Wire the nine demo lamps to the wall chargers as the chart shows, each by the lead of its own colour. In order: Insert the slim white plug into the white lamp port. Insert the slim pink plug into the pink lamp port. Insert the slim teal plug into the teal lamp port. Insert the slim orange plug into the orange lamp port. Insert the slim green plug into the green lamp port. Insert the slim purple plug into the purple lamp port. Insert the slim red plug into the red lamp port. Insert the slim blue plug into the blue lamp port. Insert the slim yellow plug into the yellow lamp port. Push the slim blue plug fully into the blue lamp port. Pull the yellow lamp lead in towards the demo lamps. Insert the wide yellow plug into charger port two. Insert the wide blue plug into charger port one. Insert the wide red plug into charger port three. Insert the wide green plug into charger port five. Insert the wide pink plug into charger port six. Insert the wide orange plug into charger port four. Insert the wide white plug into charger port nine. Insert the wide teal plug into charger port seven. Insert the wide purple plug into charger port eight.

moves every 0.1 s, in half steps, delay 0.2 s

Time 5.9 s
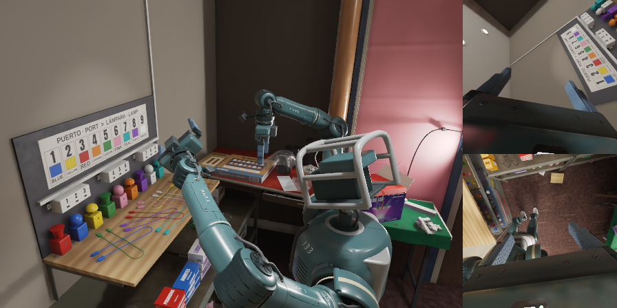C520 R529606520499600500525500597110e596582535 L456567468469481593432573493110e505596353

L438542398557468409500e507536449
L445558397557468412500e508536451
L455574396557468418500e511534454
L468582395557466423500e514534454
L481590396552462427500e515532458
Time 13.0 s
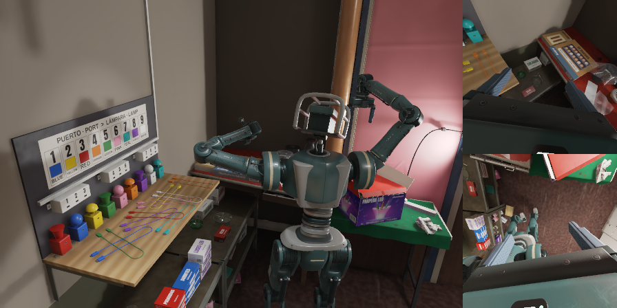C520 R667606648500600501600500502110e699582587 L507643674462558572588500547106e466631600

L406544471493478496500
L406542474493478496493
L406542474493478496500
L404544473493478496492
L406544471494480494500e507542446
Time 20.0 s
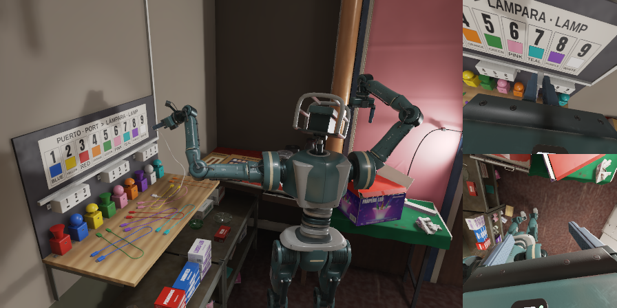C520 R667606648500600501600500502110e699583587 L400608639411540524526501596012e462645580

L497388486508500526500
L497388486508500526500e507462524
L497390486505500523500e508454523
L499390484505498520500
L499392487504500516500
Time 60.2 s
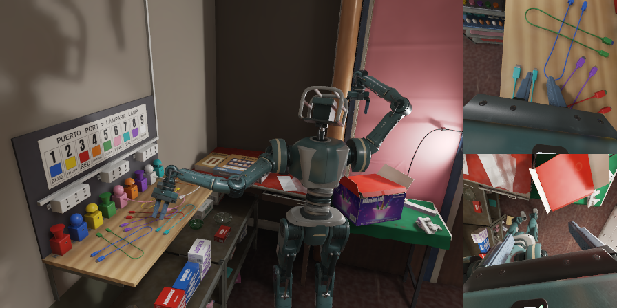C520 R681606699500600501600500504110e714583638 L417694553474582449411500546030e505663575

hold
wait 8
L499500499
hold
L499500499
hold
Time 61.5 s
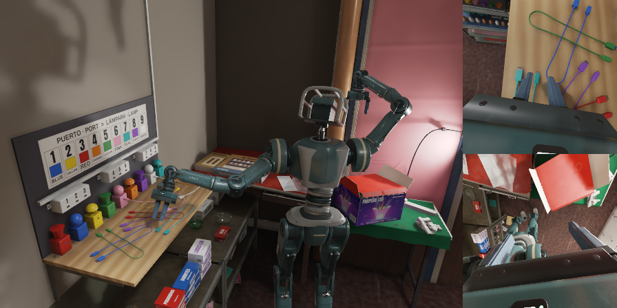C520 R681606699500600501600500504110e714583638 L417694551475582449410500544030e504662575

hold
L501528499499498501500
L501554496497496500500
L502556493497496500500
L499542496
L500524497
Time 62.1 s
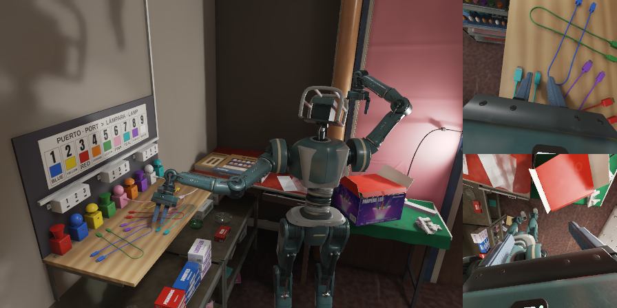C520 R681606699500600501600500504110e714583638 L417699551475581447410500543030e505665575

hold
hold
L501500499500500500470
hold
hold
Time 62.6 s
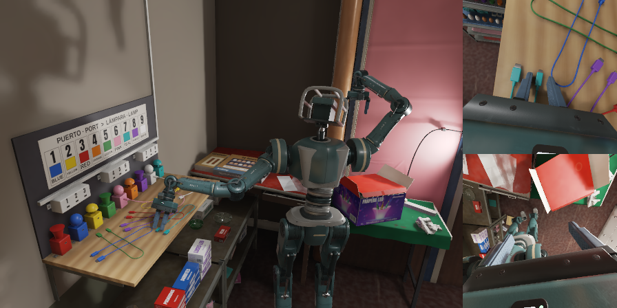C520 R681606699500600501600500504110e714583638 L417705550475581447409500542030e505667576

hold
hold
hold
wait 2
L501472504500498500500
L504442507500494500500
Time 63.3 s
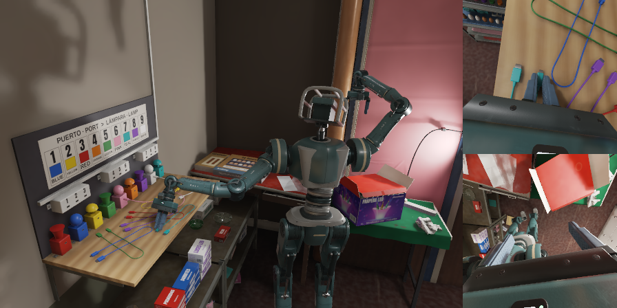C520 R681606699500600501600500504110e714583638 L417705550475581447409500542012e505667576

L512424521500484500500
L522418534500472500500
L527414546500468500500
L532412550500470500500
L532412550494474500500
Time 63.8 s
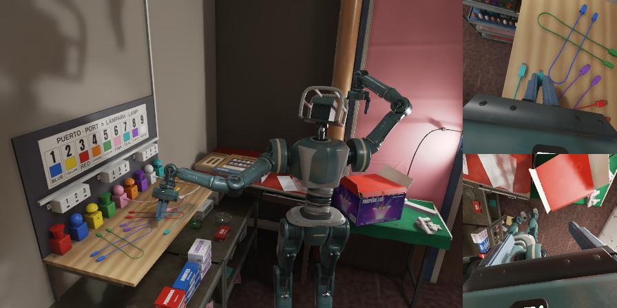C520 R681606698500600501600500504110e714583638 L420690554481581444405500531012e503662576

L530414549487476501500e483446511
Re501500499 L525418543484480501500e491406503
L522422537482482501500e499378504
L522422534482480501500e498372521
L522420532482476498500e496374542
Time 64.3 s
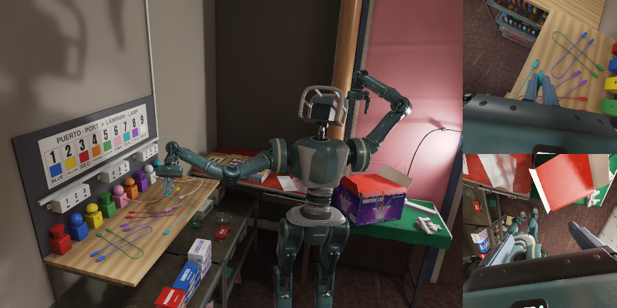C520 R681606699500600501600500504110e714582638 L427667567494576436400500509012e498647579

L519418531482472498500e490382565
L519418531482470498500e490392582
L518418530480468497500e490406599
L516410526479470495500e488424609
L508404517477478494500e489444610
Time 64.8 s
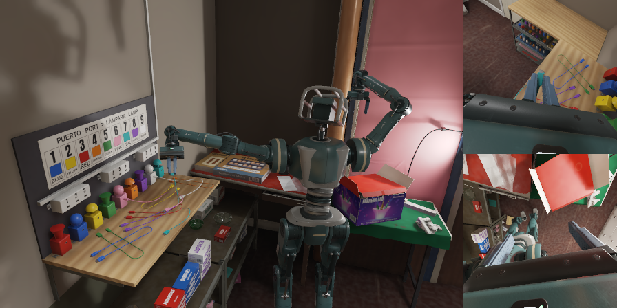C520 R681606699500600501600500504110e714583638 L433645576511564424401500485012e497614592

L494398497477498494500e495462585
L479394476476514495500e502476551
L474392464476522495500e504484530
L471392461475526494500
L470392463473526495500
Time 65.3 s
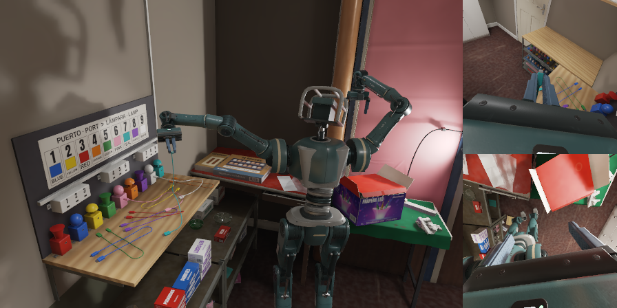C520 R681606699500600501600500504110e714583638 L433618577522547415403500475012e495601615

L470392463473526498500
L472392463475528499500
L475392460475528499500
L480394456474528502500
L481398454477530502500
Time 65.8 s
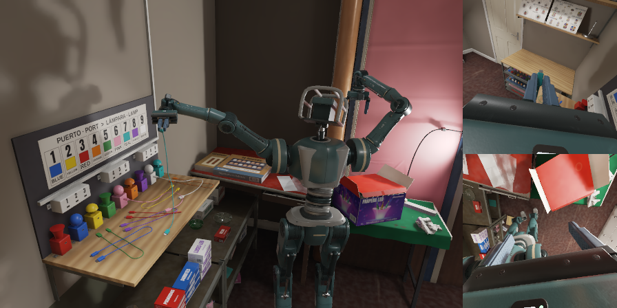C520 R681606699500600501600500504110e714583638 L425589567501525403400500499012e496598619

L484406457484534504500
L487416463491538503500e539468474
L488424467496538501500e536474474
L488432470499538501500
L488446476501532501500
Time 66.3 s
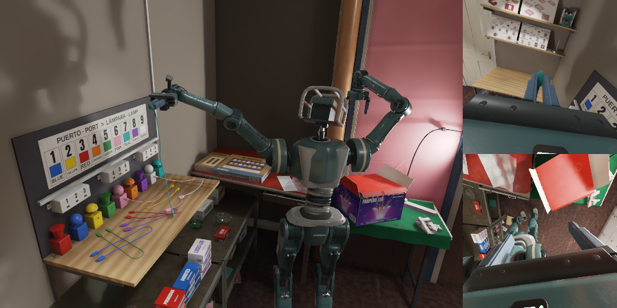C520 R681606698500600501600500504110e714583638 L421563556473508404404500528012e503592614

L490460481500524500500
L495478491
hold
hold
hold
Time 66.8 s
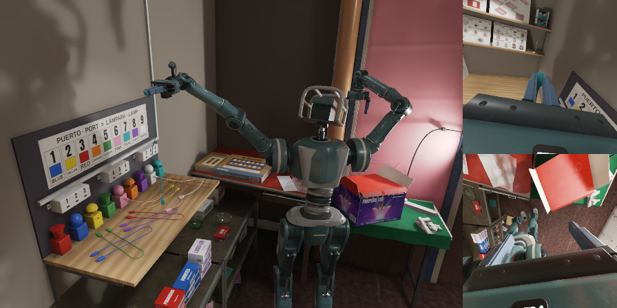C520 R681606698500600501600500504110e714582638 L419549550450507414413500550012e505591610

hold
hold
hold
hold
hold
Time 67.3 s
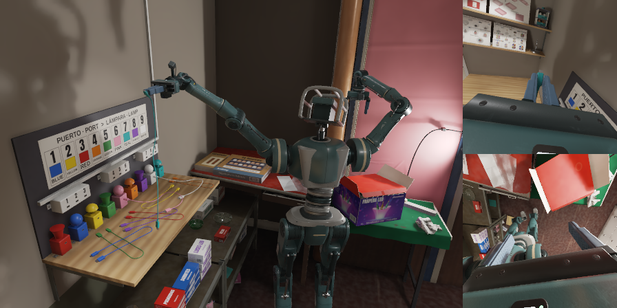C520 R681606699500600501600500504110e714582638 L419549550450507414413500550012e504591611

hold
hold
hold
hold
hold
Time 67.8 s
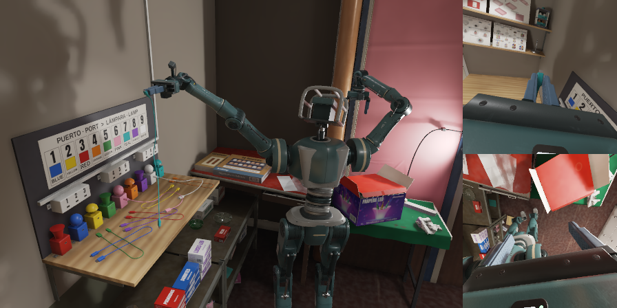C520 R681606699500600501600500504110e714582638 L419549550450507414413500550012e505591611

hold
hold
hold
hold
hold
